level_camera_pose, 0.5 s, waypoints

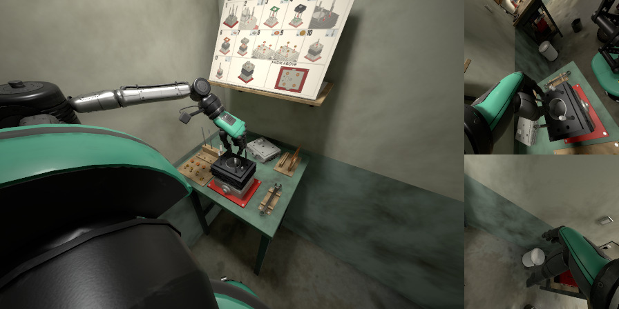R 561 150 -145, 0 100 0, 70 0 71, 96, tips 15 -12 123, 21 106 124, 4 106 125, -13 107 122, -28 104 102. L -6 350 412, 5 100 8, -88 1 47, 10, tips 15 -29 124, 15 -64 126, 6 -44 75, -10 -40 66, -21 -39 59. Base. Head 45 39. Camera 553, -3 66 75, 100 4 0
R640537214500600500570500571096t500500500i500500500m500500500r500500500l500500500 L498587353505600508412501547010t500500500i500500500m500500500r500500500l500500500 B500500500 E500500

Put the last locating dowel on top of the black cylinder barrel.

L486588361498597523401494516010t501500500i500500499m500501499r500499499
